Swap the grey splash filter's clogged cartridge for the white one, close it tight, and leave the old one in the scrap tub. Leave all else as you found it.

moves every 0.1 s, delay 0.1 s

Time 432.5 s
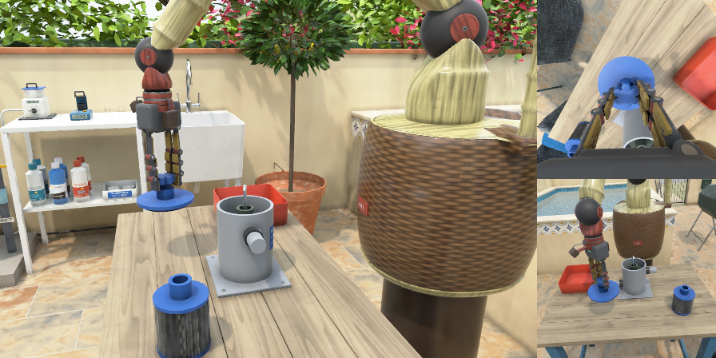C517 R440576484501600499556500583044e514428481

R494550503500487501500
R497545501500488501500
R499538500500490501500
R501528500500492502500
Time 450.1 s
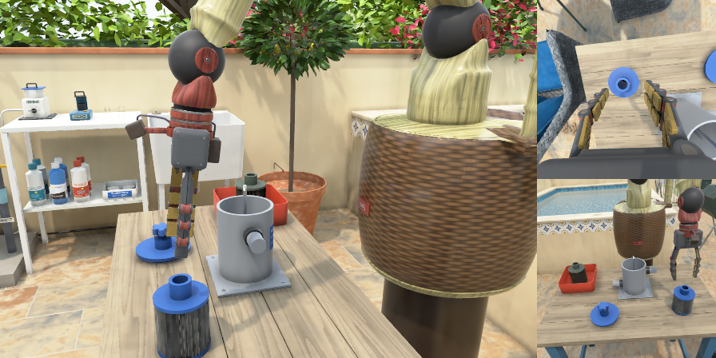C517 R467574402490599495477502597073e529421437

R503512502
R503502503500500499500
hold
hold
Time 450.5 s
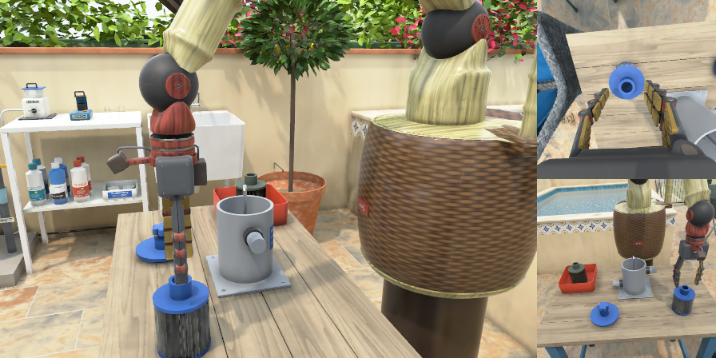C517 R467581400500600500476500597073e524428434

Re483496490
Re484496490
R499499502
R499499503
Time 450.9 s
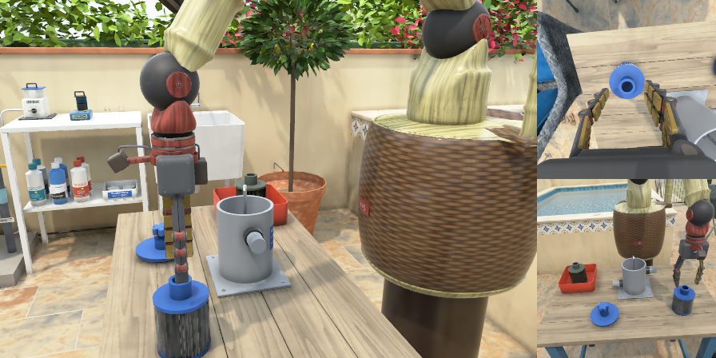C517 R467581400500600500476500597073e524429434

hold
hold
hold
R501510501
